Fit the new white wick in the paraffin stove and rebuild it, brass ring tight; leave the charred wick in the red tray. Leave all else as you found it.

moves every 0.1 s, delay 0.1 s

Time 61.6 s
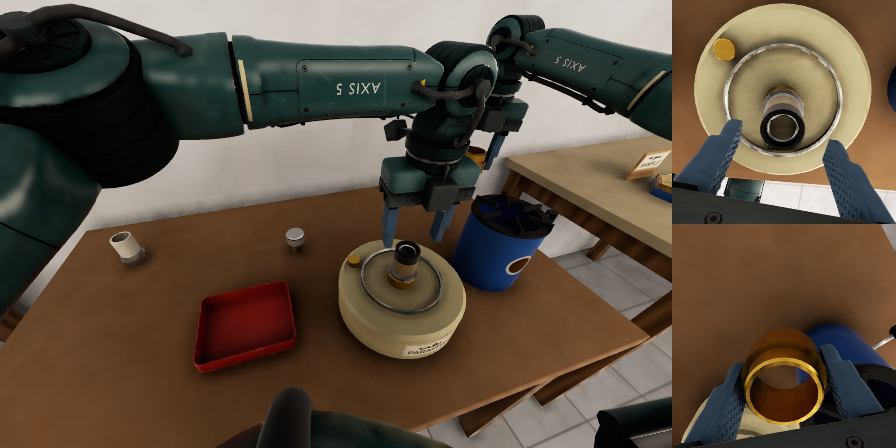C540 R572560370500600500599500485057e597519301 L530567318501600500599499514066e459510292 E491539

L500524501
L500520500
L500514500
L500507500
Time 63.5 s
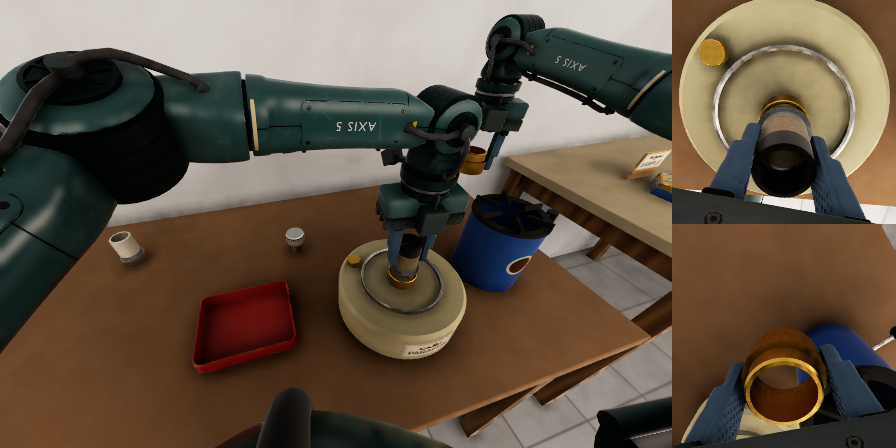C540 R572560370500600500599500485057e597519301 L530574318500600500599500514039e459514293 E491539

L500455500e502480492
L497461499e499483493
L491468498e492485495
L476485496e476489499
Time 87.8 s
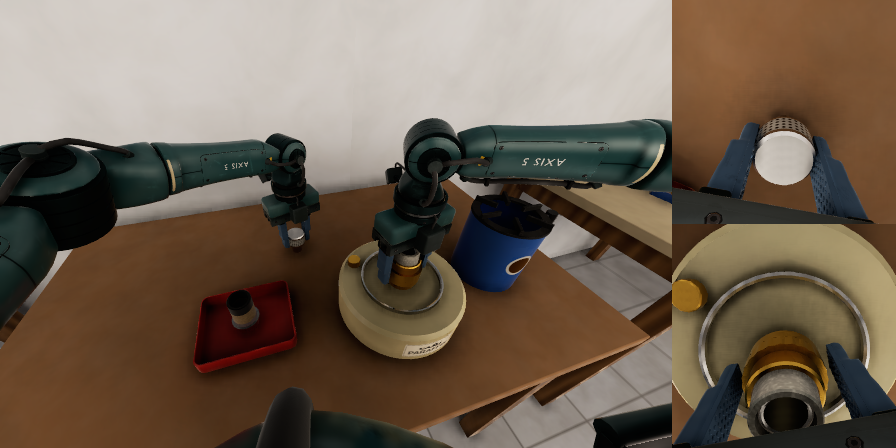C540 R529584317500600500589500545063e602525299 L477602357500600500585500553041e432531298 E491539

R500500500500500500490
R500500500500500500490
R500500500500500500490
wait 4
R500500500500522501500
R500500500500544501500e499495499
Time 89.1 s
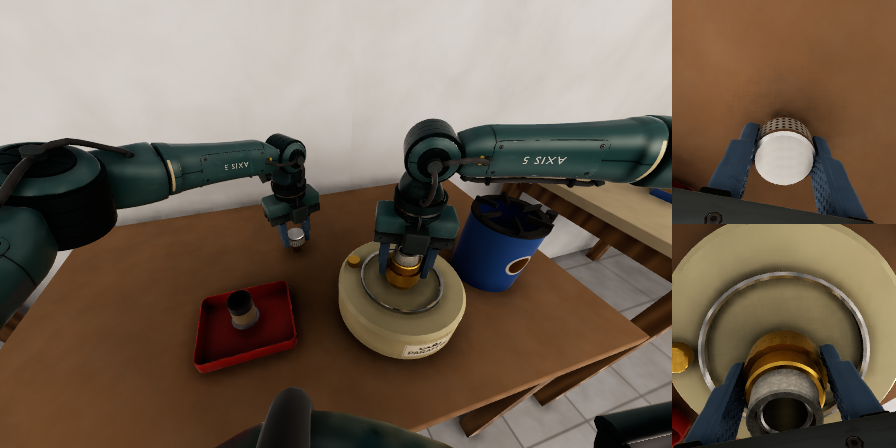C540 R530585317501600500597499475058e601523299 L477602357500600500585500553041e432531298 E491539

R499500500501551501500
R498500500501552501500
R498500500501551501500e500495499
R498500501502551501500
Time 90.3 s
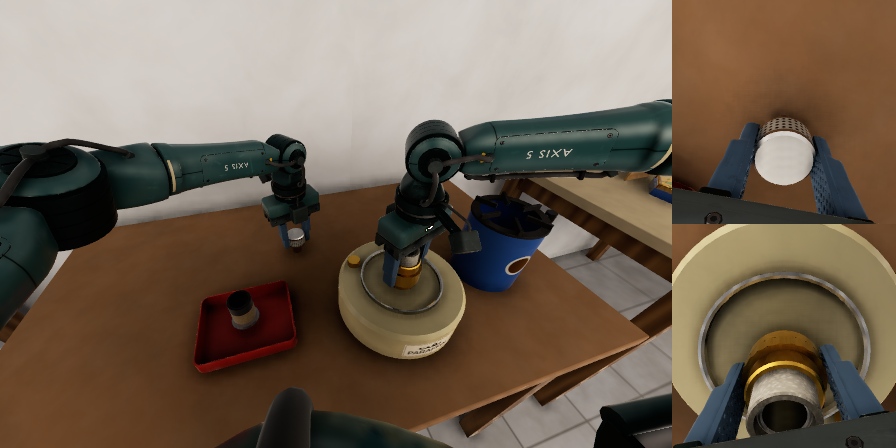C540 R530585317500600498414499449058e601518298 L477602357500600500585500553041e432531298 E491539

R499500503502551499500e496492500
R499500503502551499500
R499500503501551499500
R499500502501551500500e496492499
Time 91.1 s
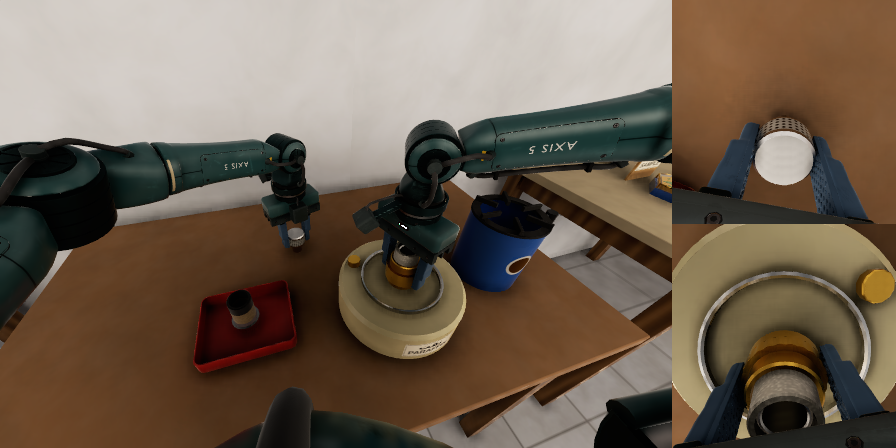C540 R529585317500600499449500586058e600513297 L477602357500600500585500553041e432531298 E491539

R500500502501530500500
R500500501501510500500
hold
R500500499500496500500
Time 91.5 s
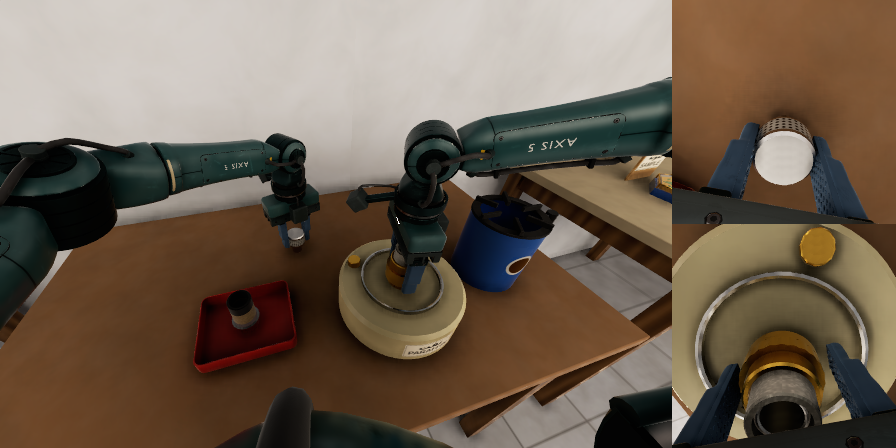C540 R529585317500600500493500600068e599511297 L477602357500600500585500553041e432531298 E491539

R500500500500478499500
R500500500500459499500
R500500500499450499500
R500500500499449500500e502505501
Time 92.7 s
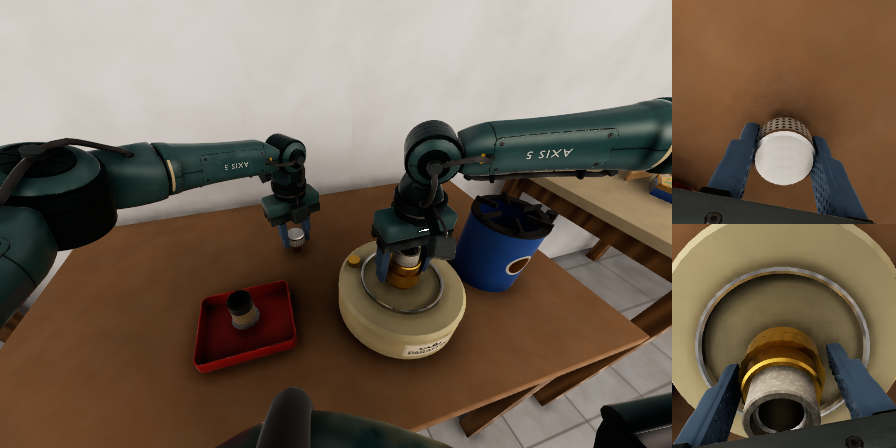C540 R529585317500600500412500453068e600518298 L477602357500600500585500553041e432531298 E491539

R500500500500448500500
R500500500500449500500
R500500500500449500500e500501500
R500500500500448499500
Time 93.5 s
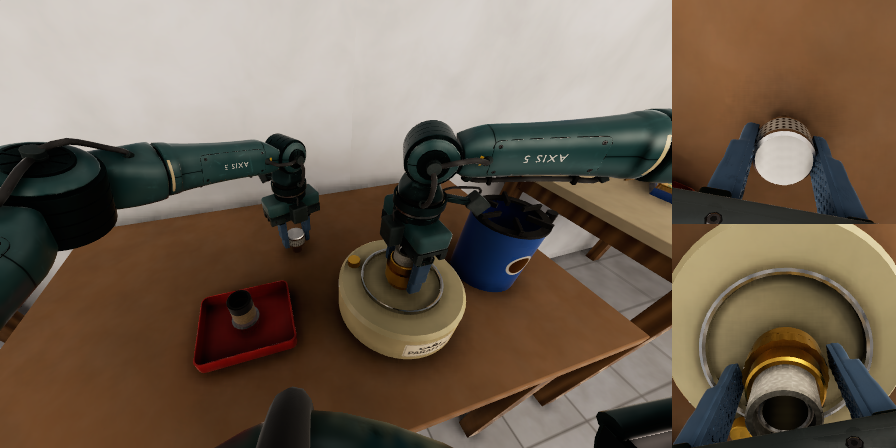C540 R529585317500600500538500407068e601521299 L477602357500600500585500553041e432531298 E491539

R501500500500448500500
R500500500500449499500
R500500500500449499500e499502501
R500500500499449500500
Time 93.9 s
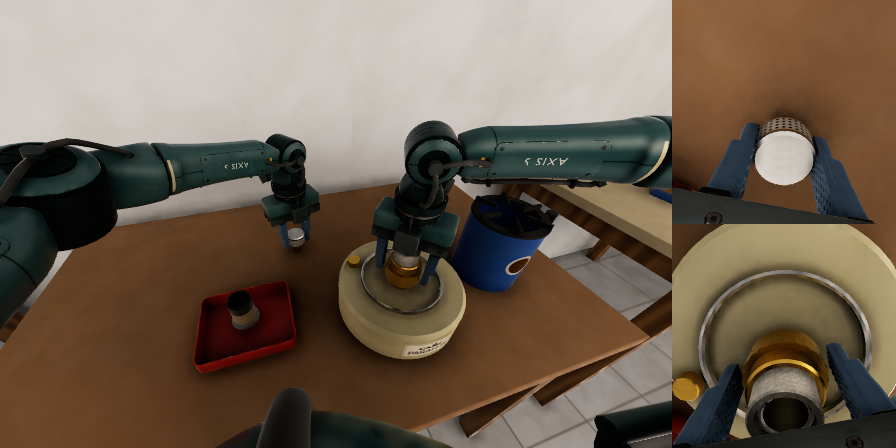C540 R529585317500600500593500462068e602523299 L477602357500600500585500553041e432531298 E491539

R500500500499449500500
R500500500500452500500
R500500500500470499500
hold
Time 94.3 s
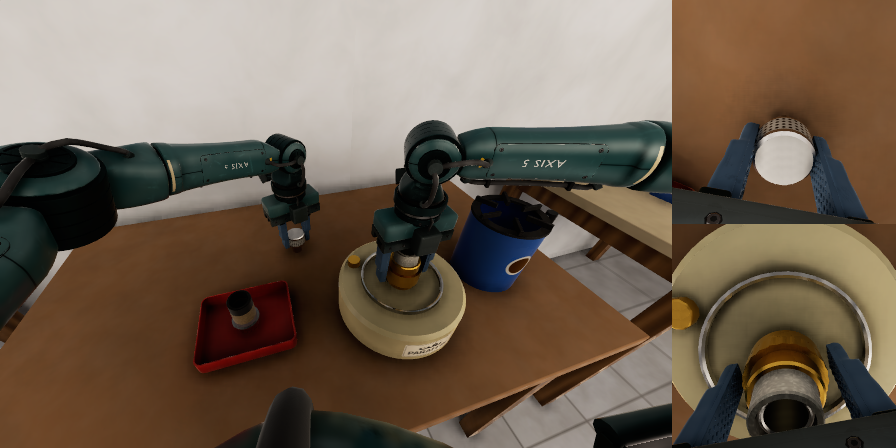C540 R529585317500600500593500536068e602525299 L477602357500600500585500553041e432531298 E491539

R500500500500499500500
R500500500500500500460
R500500500500500500460
R500500500500501500460
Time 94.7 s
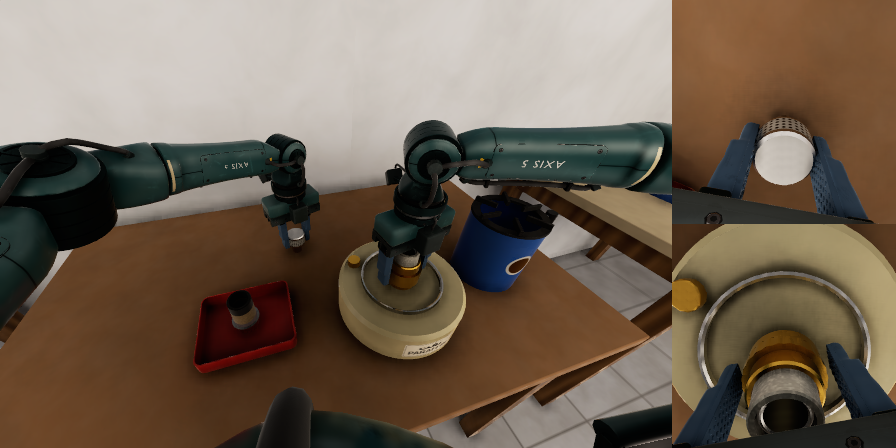C540 R529585317500600500589500545067e602525300 L477602357500600500585500553041e432531298 E491539

R500500500500501500460
R500500500500500500490
R500500500500500500490
R500500500500500500490
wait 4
R500500500500522501500e499496499
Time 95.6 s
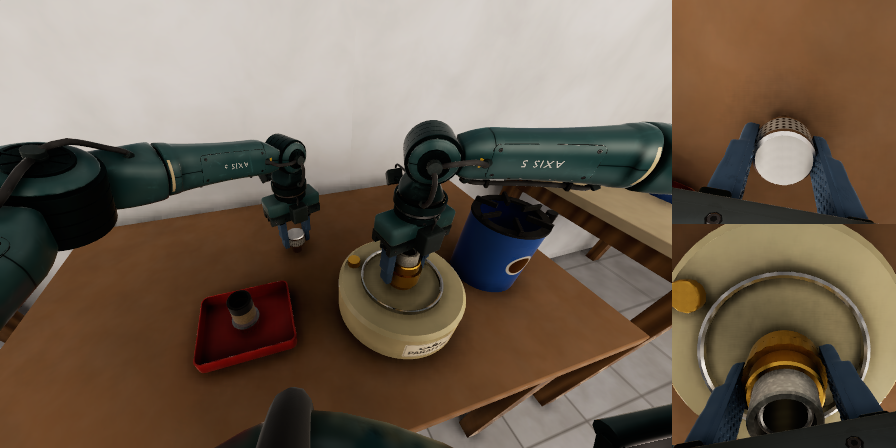C540 R529585317500600500590500544057e602525300 L477602357500600500585500553041e432531298 E491539

R500500500500543501500
R500500500501550501500
R499500500501551501500e500495499
R499500500501551501500
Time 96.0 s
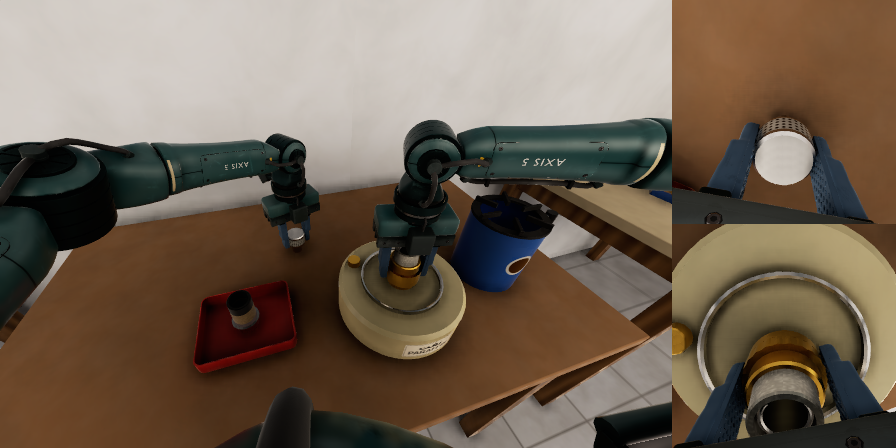C540 R530585317501600500600499494057e602524299 L477602357500600500585500553041e432531298 E491539

R499500500501552501500
R499500500501552501500e500497499
R498500500501551501500
R498500500501551501500e499495499
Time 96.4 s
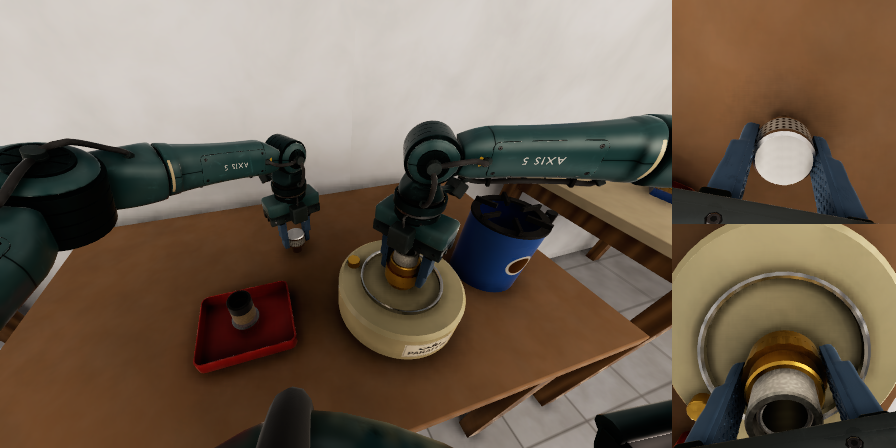C540 R530585317501600499567499425057e601522299 L477602357500600500585500553041e432531298 E491539

R498500501502551501500
R498500501502551501500
R498500501502551501500e499494499
R498500501502551501500
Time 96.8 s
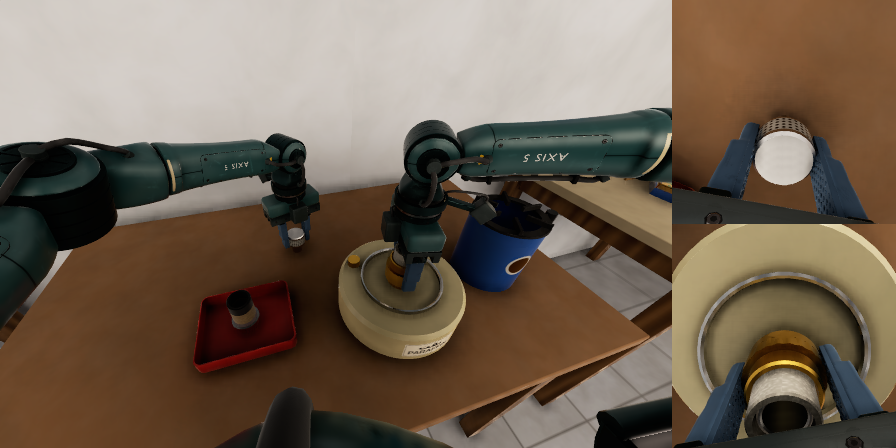C540 R530585317501600498494498400057e601521299 L477602357500600500585500553041e432531298 E491539

R498500502502551501500
R498500502503551500500
R498500502503551500500e498493499
R498500502503551500500
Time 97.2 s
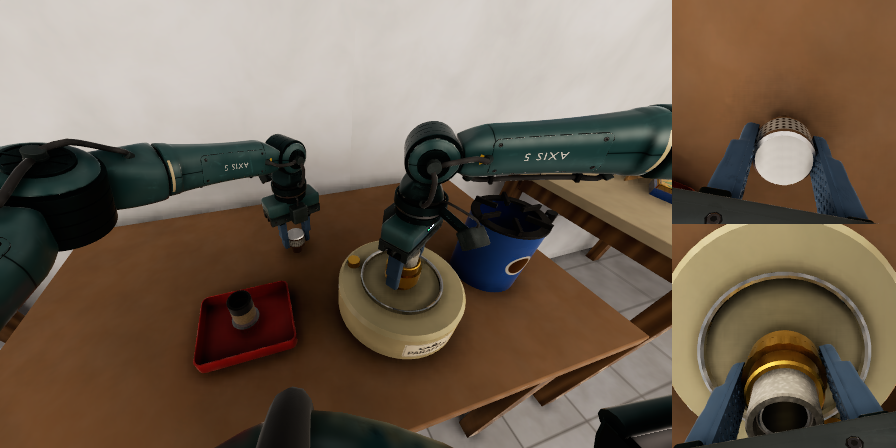C540 R530585317500600498426499433057e601519299 L477602357500600500585500553041e432531298 E491539

R498500502502551500500
R499500502502552500500e497492499
R499500502502551499500
R499500502502551499500
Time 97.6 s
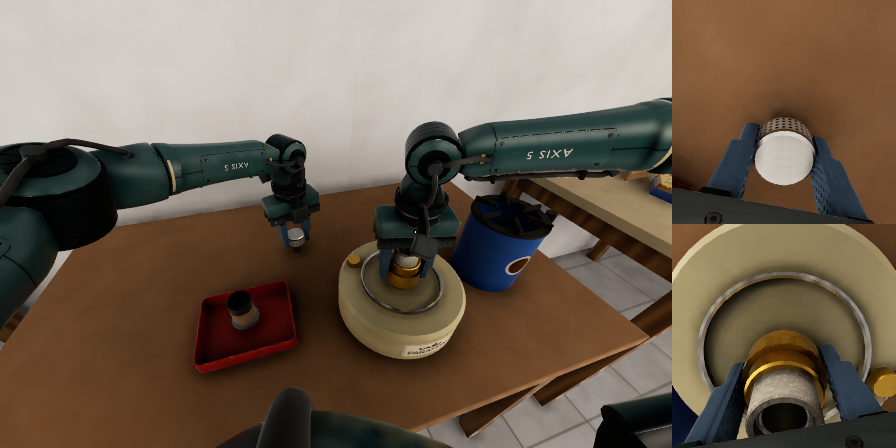C540 R530585317499600499400499505057e601516298 L477602357500600500585500553041e432531298 E491539

R499500502501551499500
R499500502501551499500e497491499
R500500502501552500500
R500500502501551500500
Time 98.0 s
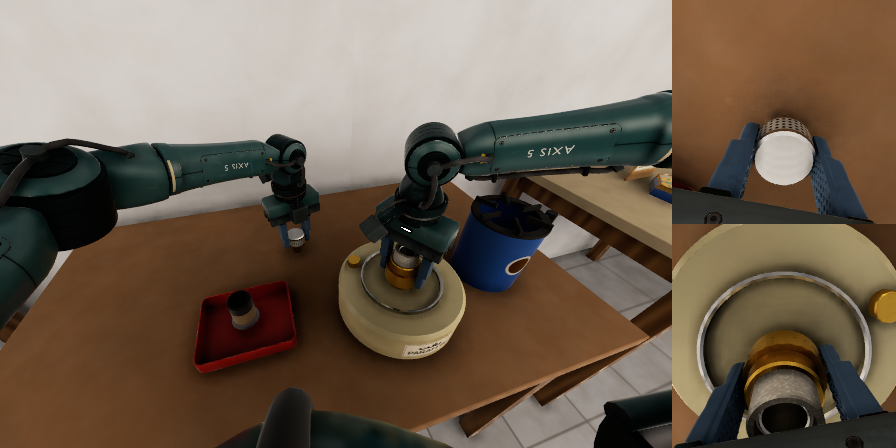C540 R529585317499600499433500574057e600514297 L477602357500600500585500553041e432531298 E491539

R500500502501548500511
R500500502501530499500
R500500500501510499500
R500500500
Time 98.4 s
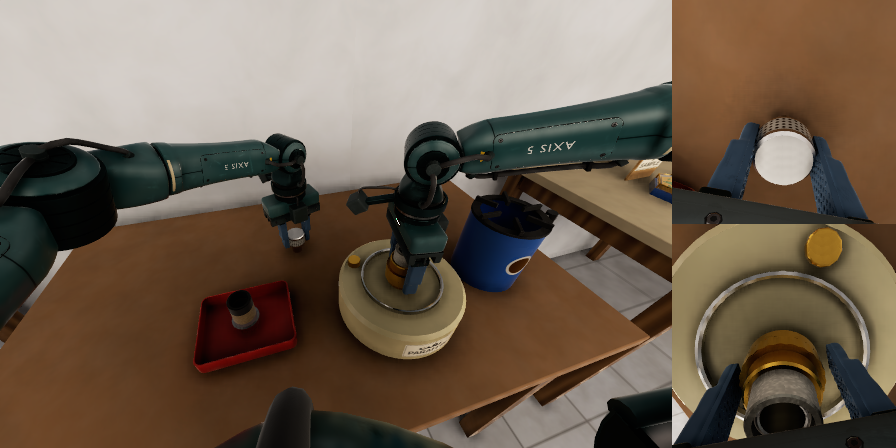C540 R529585317500600500491500600068e599512297 L477602357500600500585500553041e432531298 E491539

R500500500500496500500
R500500500500478500500e500500500
R500500500500459500500
R500500500499451500500
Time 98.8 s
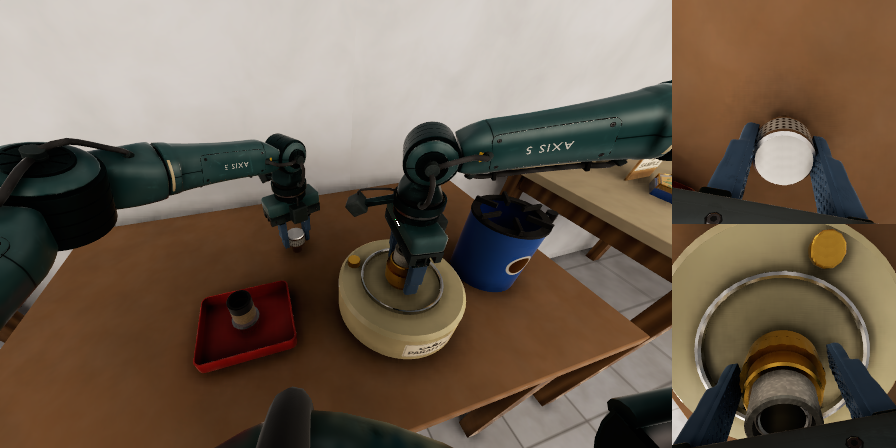C540 R529585317500600500477500597068e599512297 L477602357500600500585500553041e432531298 E491539

R500501500499448499500
R500500500500448499500e501504501
R500500500500449500500
R500500500500449500500
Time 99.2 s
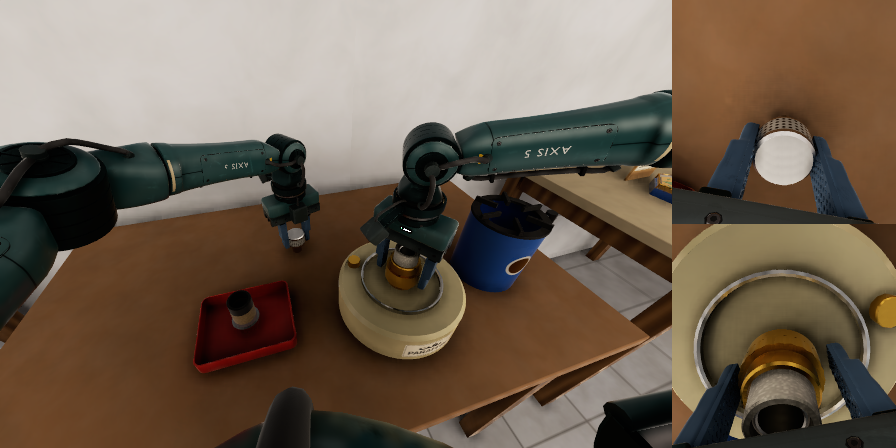C540 R529585317500600500416500554068e600515298 L477602357500600500585500553041e432531298 E491539

R500500500500449500500
R500500500500449499500e500503501
R500500500500449499500
R500500500499449499500
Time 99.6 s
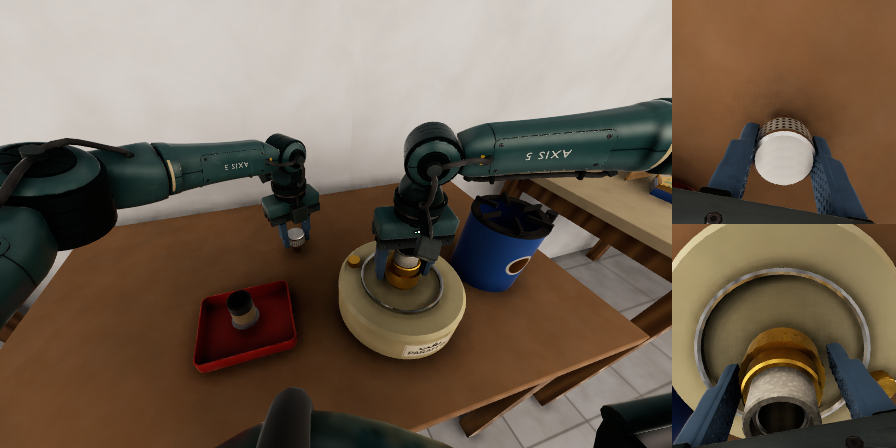C540 R529585317500600500402500479068e600517298 L477602357500600500585500553041e432531298 E491539

R501500500499449500500
R500500500500449500500e501503500
R500500500500449500500
R500500500500448500500
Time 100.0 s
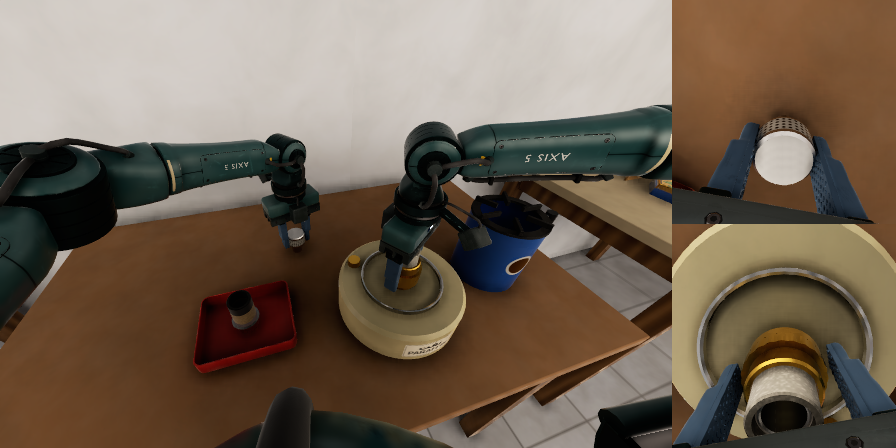C540 R529585317500600500445500417068e601519298 L477602357500600500585500553041e432531298 E491539

R500500500500448499500
R500500500500449499500e499501501
R500500500499449499500
R500500500499448500500
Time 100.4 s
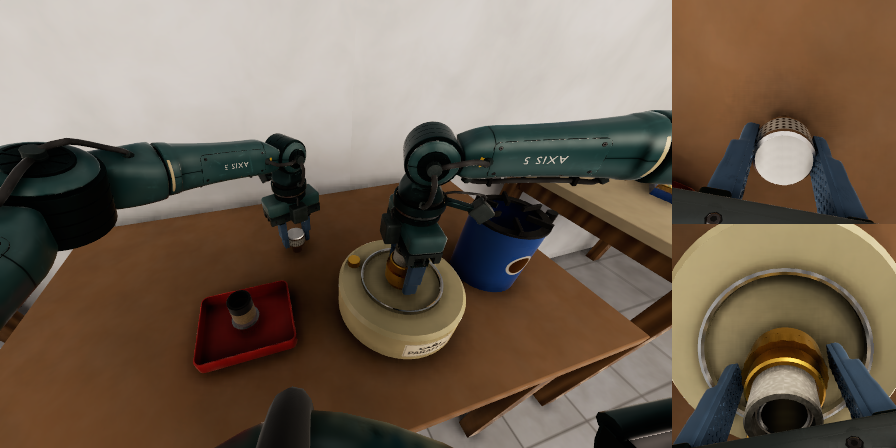C540 R529585317500600500520500402068e601521299 L477602357500600500585500553041e432531298 E491539

R500501500500449500500
R500500500500449500500e500502500
R500500500500448499500
R500500500500449499500
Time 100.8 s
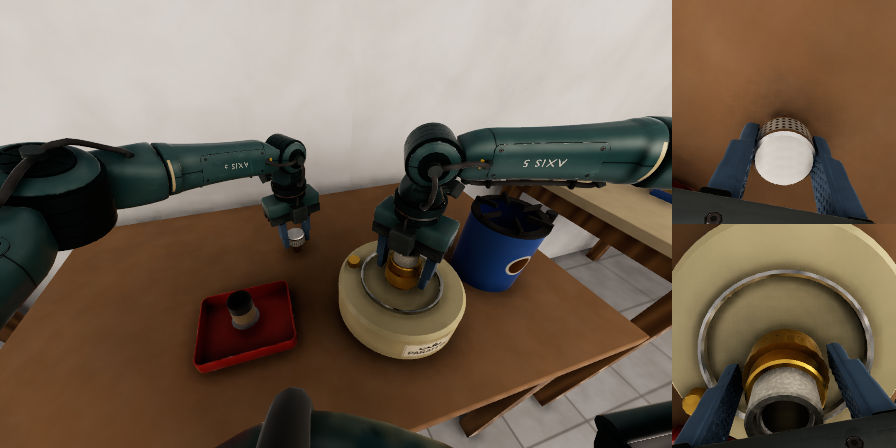C540 R529585317500600500584500445068e602523299 L477602357500600500585500553041e432531298 E491539

R500500500499449499500
R500500500499449500500e501502500
R500500500500453500500
R500500500500470500500
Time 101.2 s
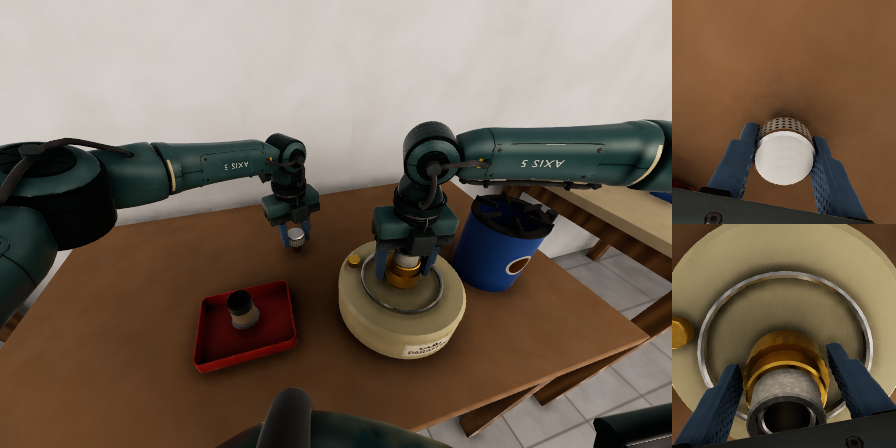C540 R529585317500600500598500520068e602524299 L477602357500600500585500553041e432531298 E491539

R500500500500490500500
hold
R500500500500500500460
R500500500500500500460
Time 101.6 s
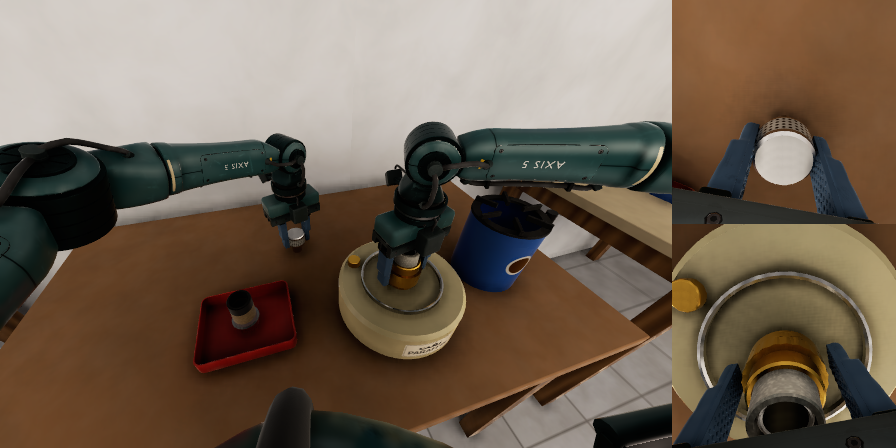C540 R529585317500600500589500545068e602525299 L477602357500600500585500553041e432531298 E491539

R500500500500500500460
R500500500500500500460
R500500500500500500490
R500500500500500500490
R500500500500500500490
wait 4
R500500500500523500500
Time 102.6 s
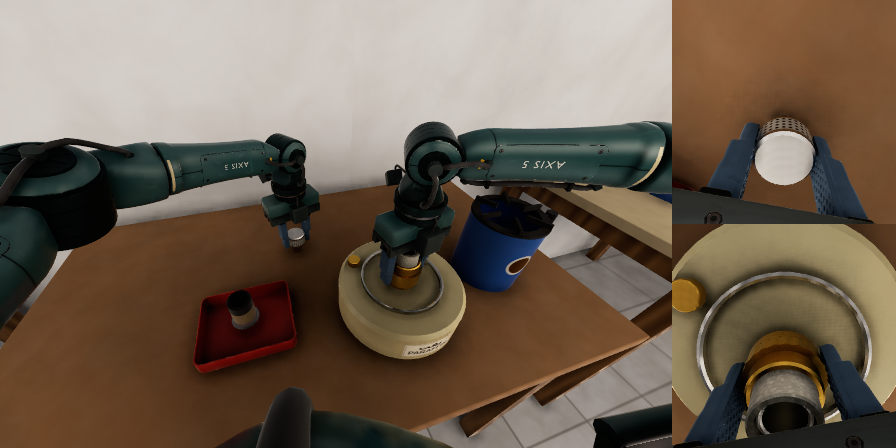C540 R529585317500600500589500545058e602525299 L477602357500600500585500553041e432531298 E491539

R500500500500546500500e498495500
R500500500500553500500
R499500500500553501500
R499500500501554501500
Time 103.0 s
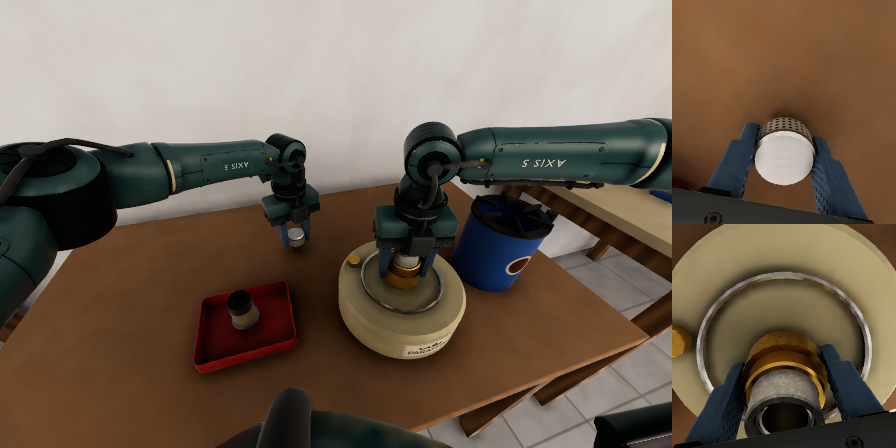C540 R530585317500600500599500483058e602524299 L477602357500600500585500553041e432531298 E491539

R499500500501554501500e499494499
R498500500501554501500
R498500500501554501500
R498500500501553501500e499495499
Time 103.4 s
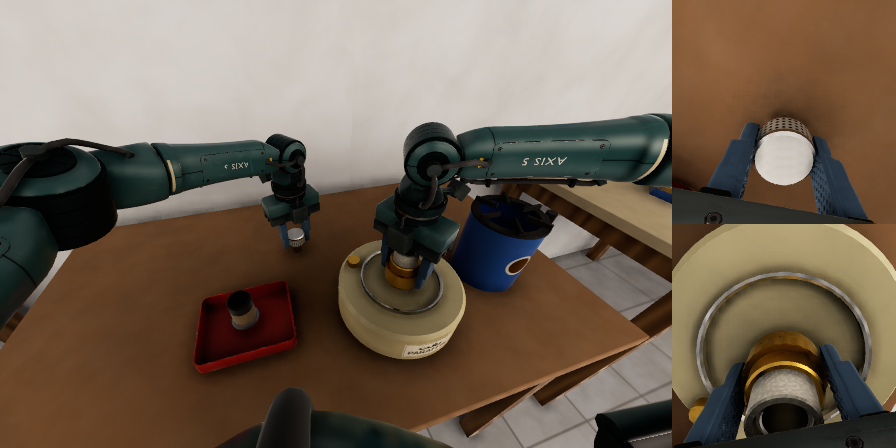C540 R530586317501600499562499422058e601522299 L477602357500600500585500553041e432531298 E491539

R498500500502553501500
R498500501502554501500
R498500501502554501500
R498500501502554501500e498494499
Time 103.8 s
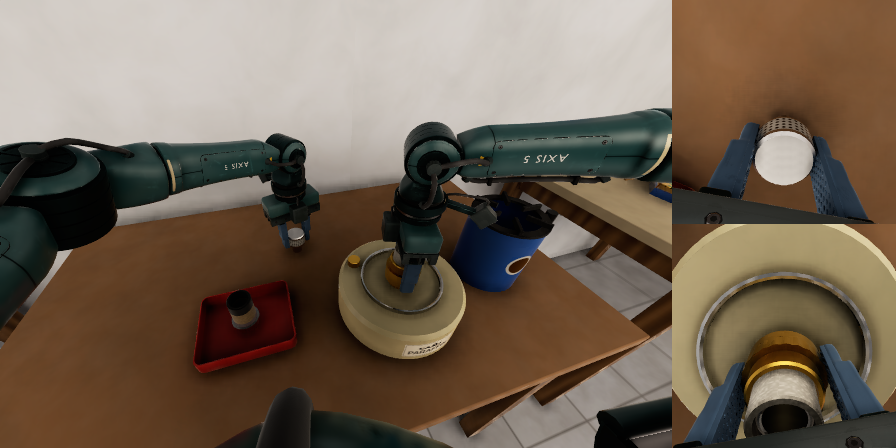C540 R530585317501600498486499401058e601520299 L477602357500600500585500553041e432531298 E491539

R498500502502554501500
R498500502502554500500
R498500502502551500500e496493500
R498500502502538500500
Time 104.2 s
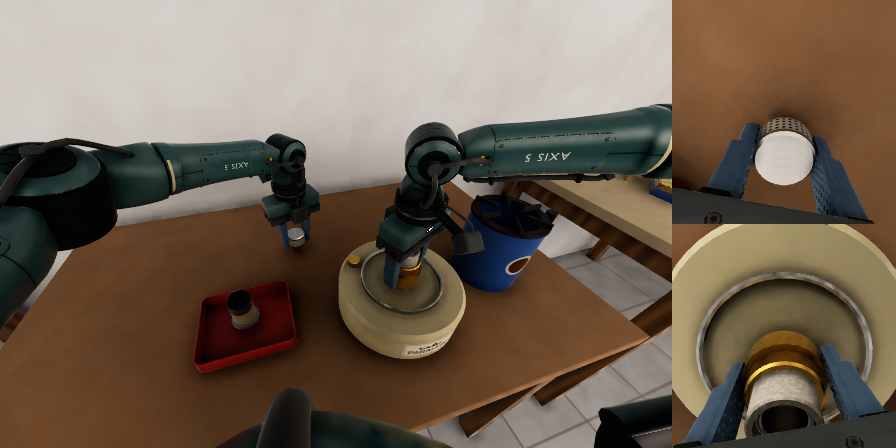C540 R530586317500600498413499452058e601518298 L477602357500600500585500553041e432531298 E491539

R498500502502526499500
R499500502502520499500
R499500503502518499500
R499500503501518499500
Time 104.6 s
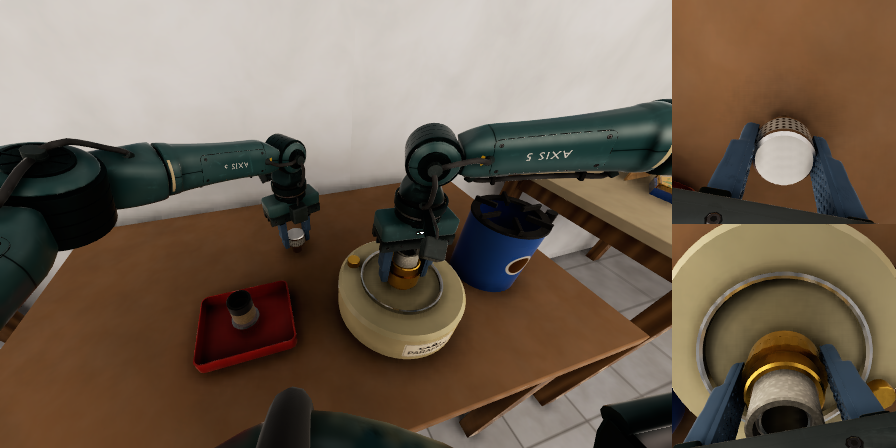C540 R530586317499600499401499486058e601517298 L477602357500600500585500553041e432531298 E491539

R499500503501518499500
R499500502501518499500
R499500502501518499500
R499500502501518499500
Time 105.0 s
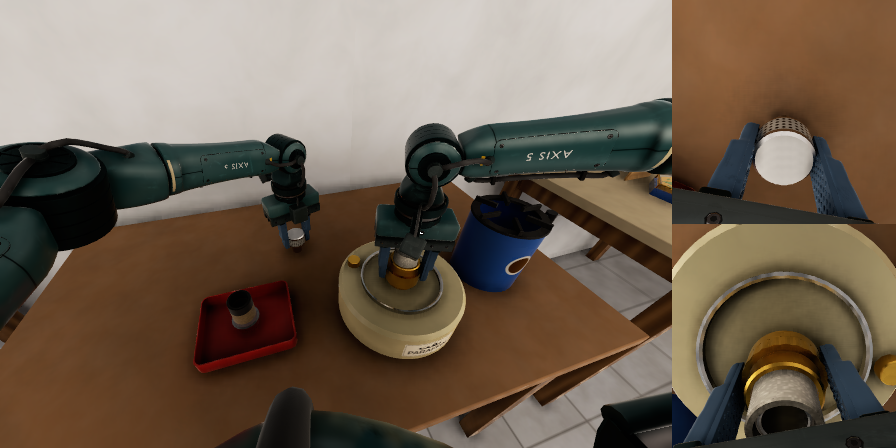C540 R530586317499600499401500514058e601517298 L477602357500600500585500553041e432531298 E491539

R499500502501518499500e497494500
R499500502501518499500
R499500502501517499500
R500500500500497500500
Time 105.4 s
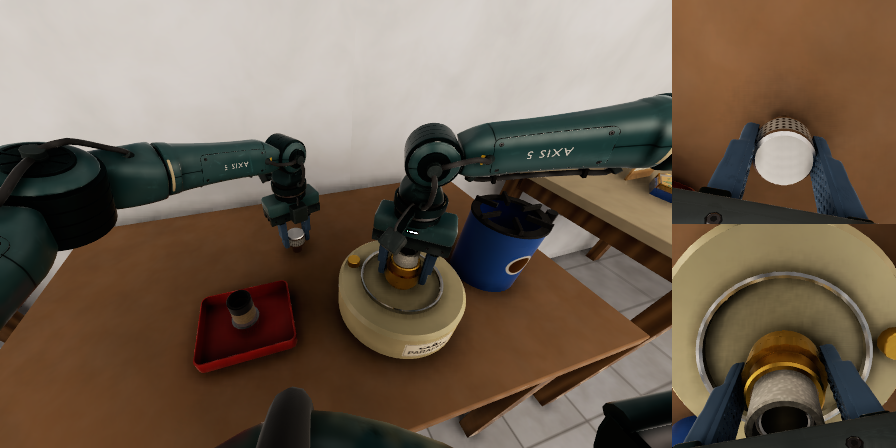C540 R530586317500600499408500540058e600515298 L477602357500600500585500553041e432531298 E491539

hold
hold
hold
hold
R499499499500498500517
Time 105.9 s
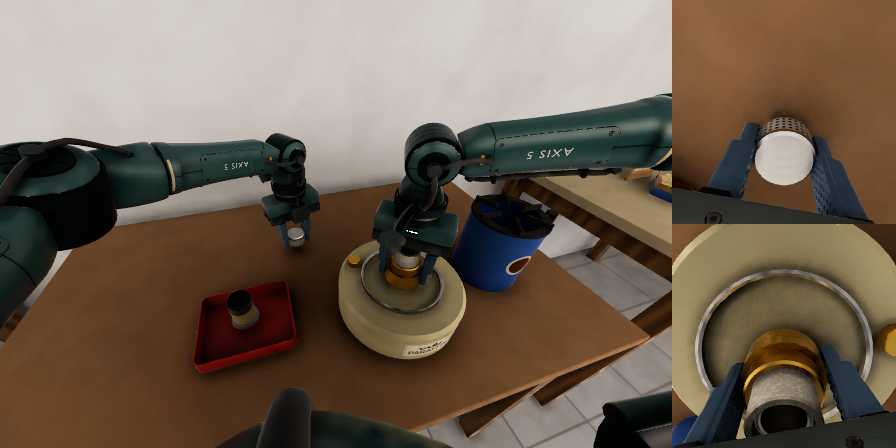C540 R530586317500600500408500539057e600516298 L477602357500600500585500553041e432531298 E491539

hold
hold
R500499500
hold
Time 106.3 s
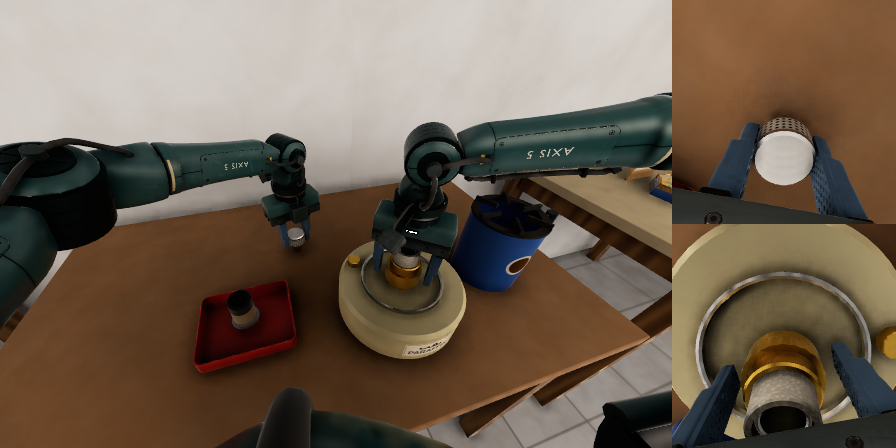C540 R529585317500600500407500537074e600515298 L477602357500600500585500553041e432531298 E491539

R501497500 L500498500
R501487500499499500500 L502487498
R500474500499498500500 L506475496
R500464500500498500500 L516468489
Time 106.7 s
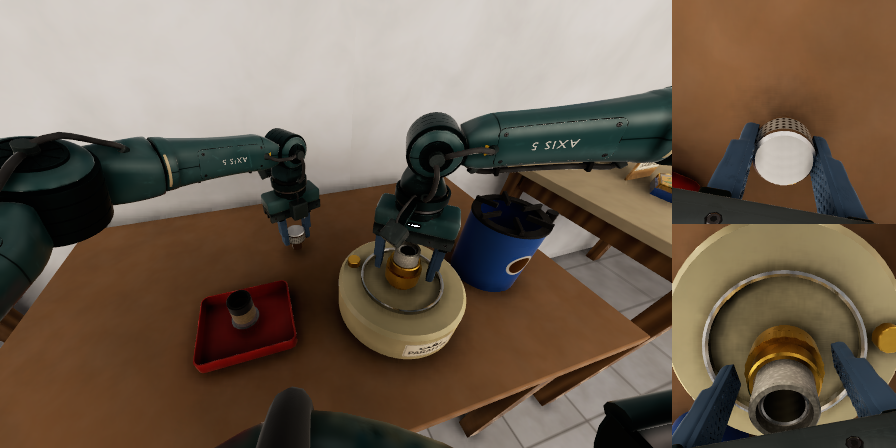C540 R530581317500600499407500536074e600515297 L478598356500600500585500553041e432530298 E491539

R503461501500498499460 L526466481
R512468507500497499460 L533467475
R522478515500498499460e511496489 L535469474
R533489524499498499500e515502488 L535471475
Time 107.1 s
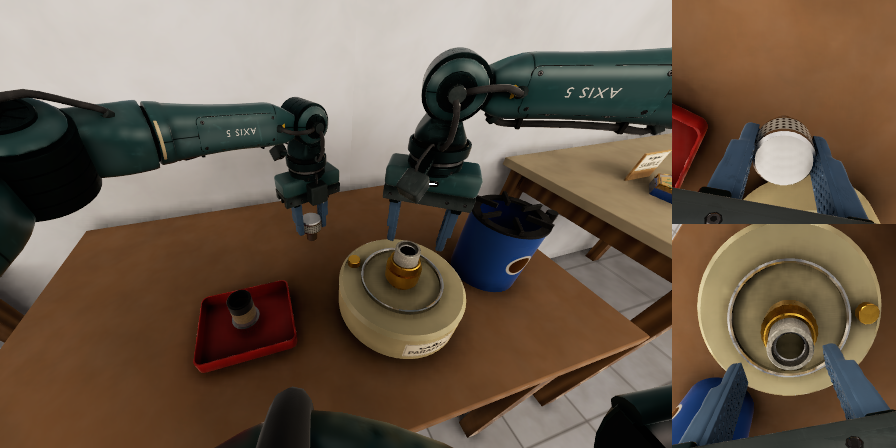C540 R533566319501600499405501533058e602510294 L490583347500600500585500553041e434521297 E491539

R541495529499498499500 L535471475
R543498531500498499500 L535472475
R543499532500497499500 L536471474
R542499531500497499500 L536471474
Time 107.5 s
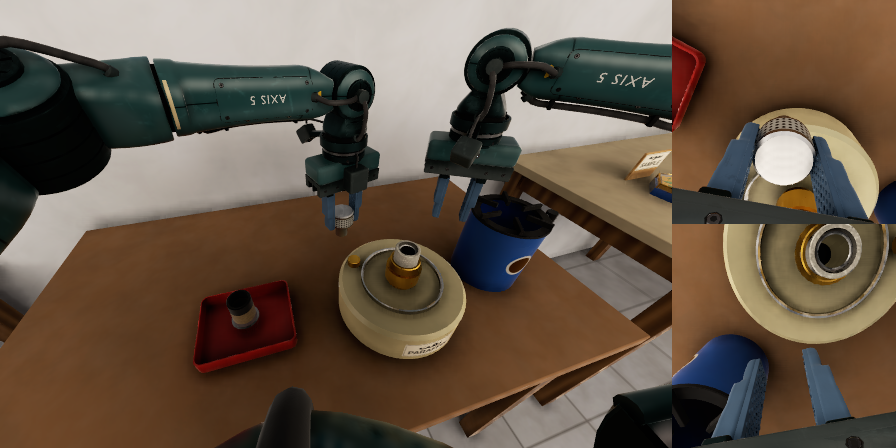C540 R551564332502600499404502529031e609513289 L505570336500600500585500553041e441513295 E491539

R540499528500498499500 L536473474
R531499522500498499500 L537480473
R520499515500498499500 L537487473500500500500e529489491
R510500508 L531495478
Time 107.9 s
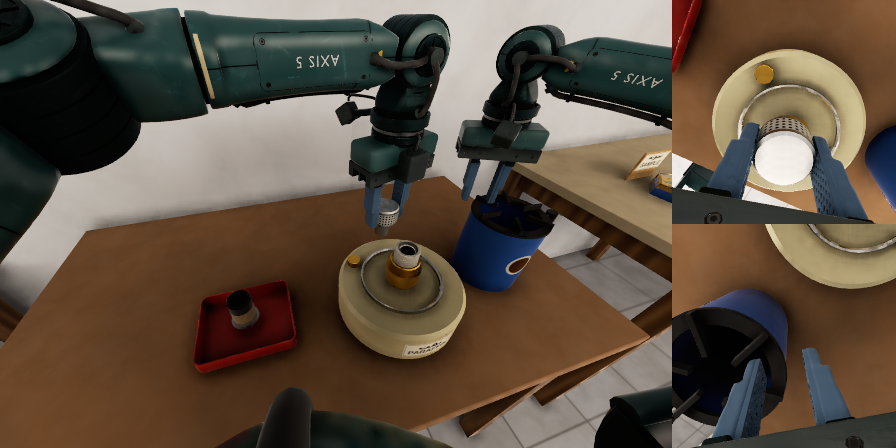C540 R566563343503600498403503526031e612516287 L522560324500600500585500553041e452507292 E491539

L522501484
R500500500501500499500 L511502492
hold
hold
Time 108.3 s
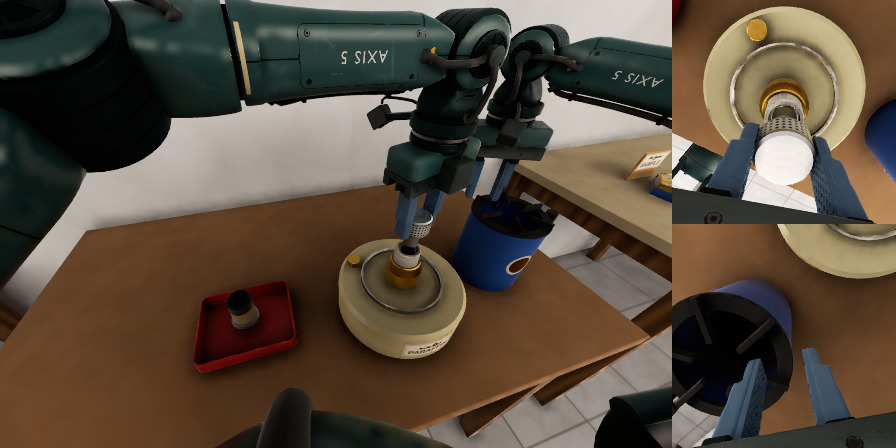C540 R568563344504600499403504525031e612517287 L530559318500600500585500553041e460505289 E491539

hold
R501510501e500500500 L500506501
R503520502500501500500 L500511500
R503526502 L500512500
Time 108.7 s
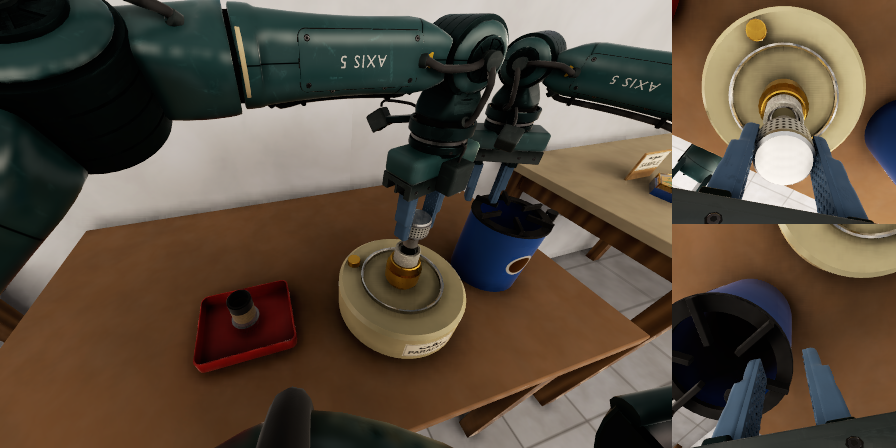C540 R568566345504600499403504525031e612516287 L530561318500600500585500553041e460506290 E491539

R501528501 L500511500
R500525500 L499512500
R500521500 L500513501
R500516500 L500512501
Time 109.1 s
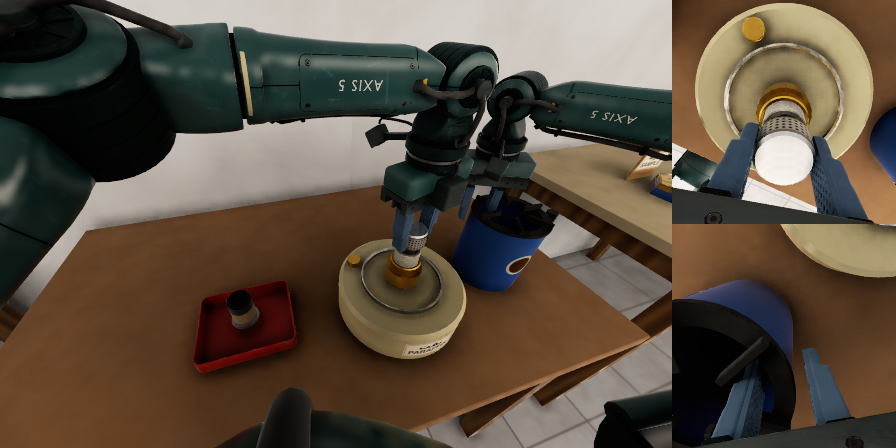C540 R569577345504600499404504526031e613520287 L530566318500600500585500553041e460508291 E491539

R500512500 L500509500
L500505500
R500502500
hold
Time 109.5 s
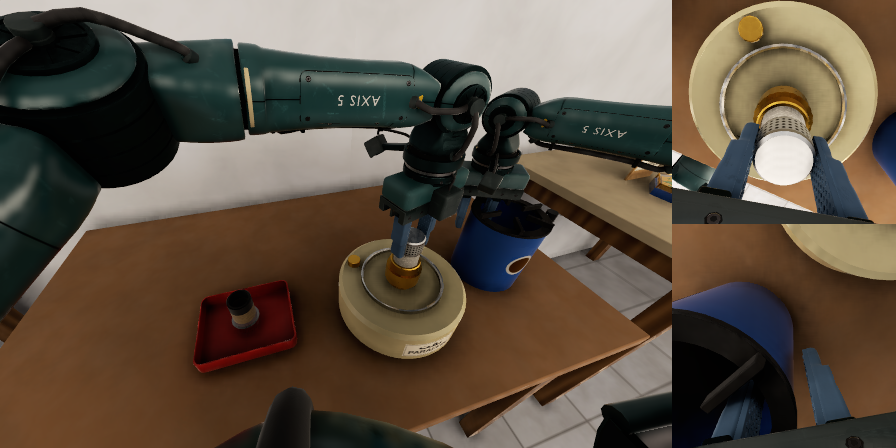C540 R569582345504600499403504526031e614522288 L530569319500600500585500553041e460510292 E491539

R500500500500500500469
hold
hold
hold
hold
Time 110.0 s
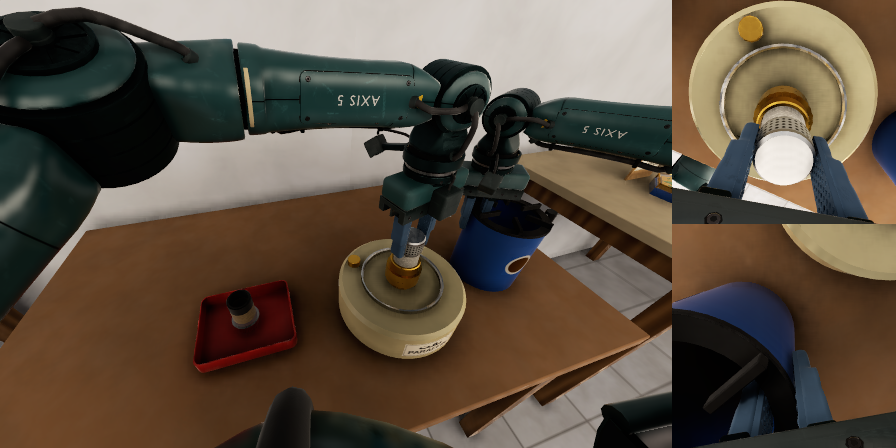C540 R569582345504600499403504526016e614522288 L530569319500600500585500553041e460510292 E491539

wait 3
L500501500500500500517
L500500500
L500499500
L500498500
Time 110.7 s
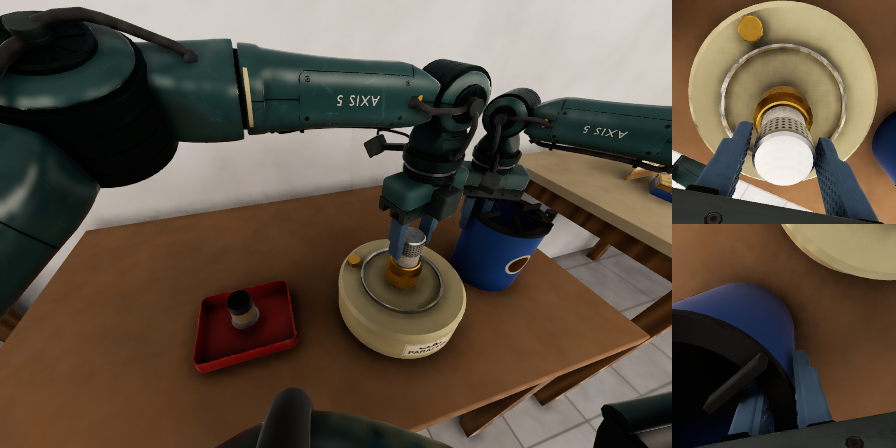C540 R569582345504600499404504526016e614522287 L530569318500600500585500553055e459509292 E491539

hold
L500497500
L500487500
R500497500 L499478499
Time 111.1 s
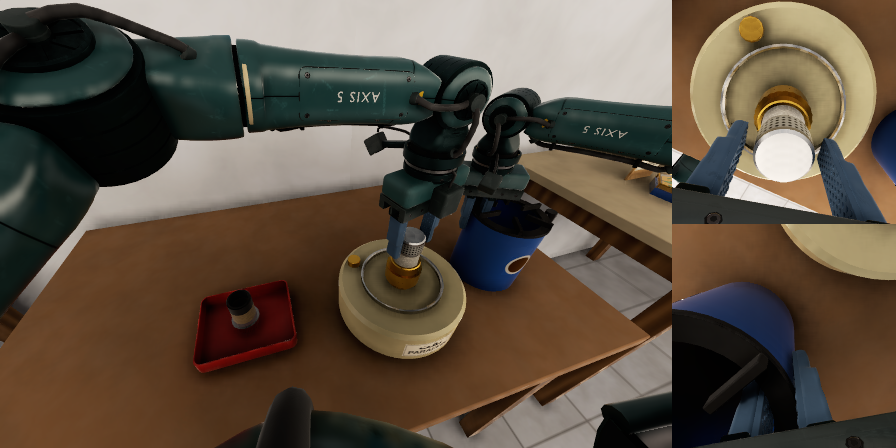C540 R569582345504600499404504526016e614522287 L530568318500600500585500553058e459509291 E491539

R498485500 L492475494
R495469498 L482476489
R487457494e493481501 L469482480
R480451490e489477503 L459490474
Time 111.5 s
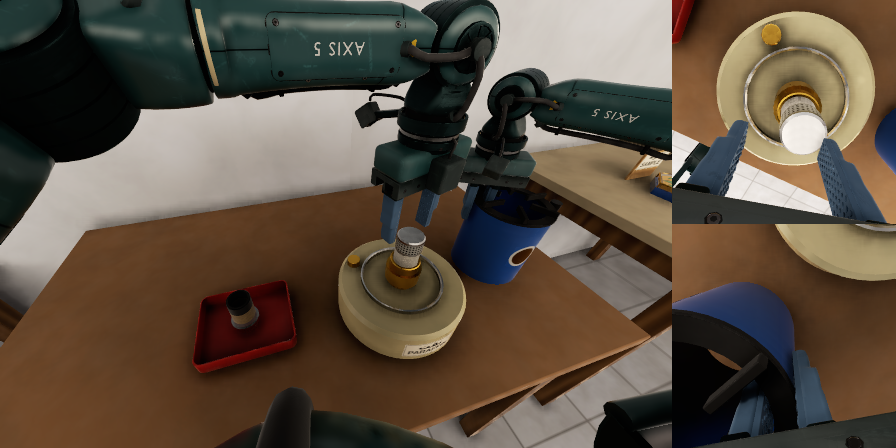C540 R567573344503600499404503526016e613521287 L524557315501600500585499553058e455504290 E491539

R475450488e487477504 L454494471
R473452487500499499500e485478505 L453496471500500501500
R471454486e483478505 L453496471
R469456485500499499500e480476505 L453496470e452492483
